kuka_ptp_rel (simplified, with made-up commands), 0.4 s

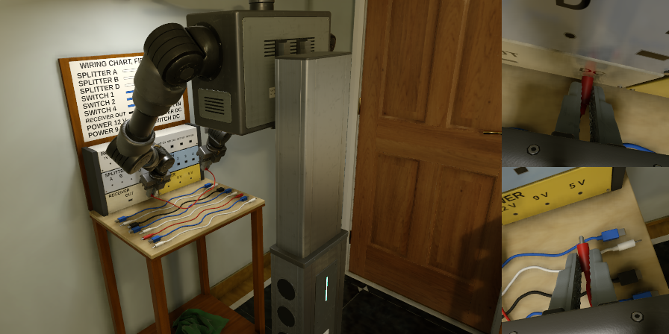R joints 32 27 -58 101 -42 -75 -75, 529 -159 120, 57 -5 -82, -8 -100 0, 11. L joints 42 5 -71 56 -16 -52 -97, 635 47 40, 56 -1 -83, -1 -100 1, 11. Torso joints 922. Base. Camera -637 748 656, 66 -67 -35, -72 -70 -3

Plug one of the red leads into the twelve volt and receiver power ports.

R: PTP_REL {A1 -0.20, A2 0.04, A3 0.11, A4 0.50, A5 -0.14, A6 -0.40, A7 0.12}
R: GRIP(0.1)
L: PTP_REL {A1 -0.47, A2 0.71, A3 0.04, A4 1.90, A5 -0.49, A6 -0.98, A7 0.41}
L: GRIP(0.0)
